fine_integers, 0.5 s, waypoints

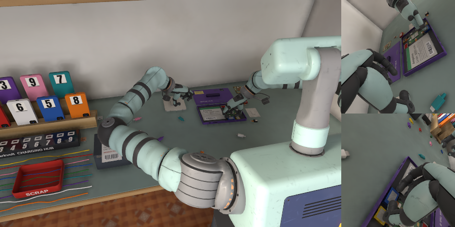R 540 -75 15, -1 0 -100, 8 100 0, 11, tips 15 23 91, 15 55 92, 5 37 62. L 611 125 72, 4 -17 -98, -25 95 -18, 19, tips 14 -17 90, 14 -62 91, 6 -37 62. Base. Camera -170 377 683, 75 -19 -63, -23 -97 1
53954,-7491,1509,-1284,-31334,-22,1063,1468,2273,9089,1468,5539,9170,546,3652,6200,61051,12516,7175,-4025,30830,-2750,1927,1361,-1747,9031,1389,-6214,9129,553,-3654,6184,0,0,0

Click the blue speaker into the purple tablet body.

53933,-7472,1027,-1284,-31432,-22,667,1422,2487,8944,1524,4955,9029,547,3669,6056,61094,12527,7193,-4006,30826,-2704,1905,1379,-1747,9079,1389,-6230,9135,554,-3656,6196,-2,19,0
